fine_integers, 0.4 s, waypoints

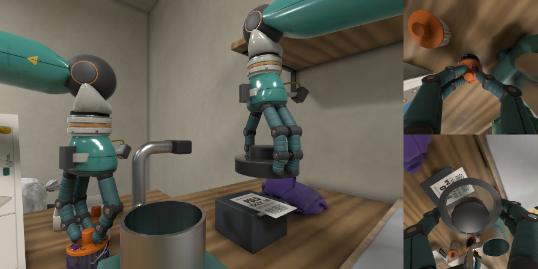R 548 17 1039, 1 -1 -100, -88 -48 -1, 101, tips 0 -61 146, 12 58 146, -12 57 146. L 418 279 934, 0 1 -100, -8 -100 -1, 18, tips 0 18 145, 12 -16 146, -12 -17 146. Base. Head 17 0. Camera 193 27 1083, 95 30 0, 30 -95 0
54801,1732,103921,26965,-16070,275,10082,0,-6065,14553,1152,5755,14610,-1151,5699,14619,41751,27921,93443,-31296,1324,-13,1769,0,1831,14504,1151,-1621,14648,-1152,-1674,14629,0,0,0,3026,14

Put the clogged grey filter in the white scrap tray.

54798,1726,103954,26965,-16072,276,8566,0,-3385,14662,1152,3310,14643,-1151,3352,14652,41780,27930,93284,-31299,1330,-39,593,0,1406,14509,1151,-939,14653,-1152,-974,14640,-11,-5,0,3026,-11
